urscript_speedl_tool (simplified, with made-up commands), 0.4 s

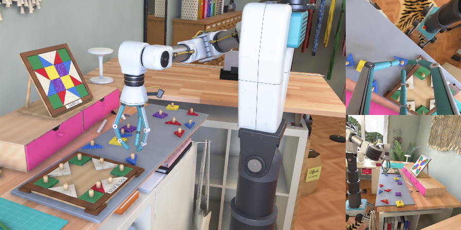R -103 506 1039, 0 100 0, -25 0 -97, 27, tips 0 -20 199, 17 10 200, -17 10 200. Base. Camera 572, 1 36 93, 100 -4 0

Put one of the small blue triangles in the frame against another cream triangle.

speedl(in_tool([-0.001, 0.001, 0.002, 0.00, 0.00, 0.00]), a=5)
rq_move(215)
set_thumb([0.000, 0.000, 0.000])
set_index([0.000, 0.000, 0.000])
set_middle([0.000, 0.000, 0.000])
set_base([0.000, 0.000, 0.000])
